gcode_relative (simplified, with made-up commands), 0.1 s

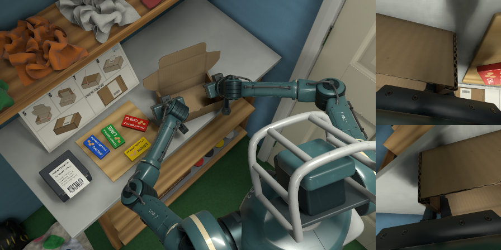R 636 -124 38, 64 0 -77, 1 100 0, 9. L 635 77 26, 62 0 -78, 1 100 1, 9. Base. Camera -104 370 1360, 41 -23 -88, -43 -90 3

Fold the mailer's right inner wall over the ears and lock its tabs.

T1 G91 G1 X-0.3 Y-0.2 Z-1.7 A0.0 B0.0 C0.0 S7.5
T2 G91 G1 X0.0 Y0.0 Z0.0 A0.0 B0.0 C0.0 S4.2
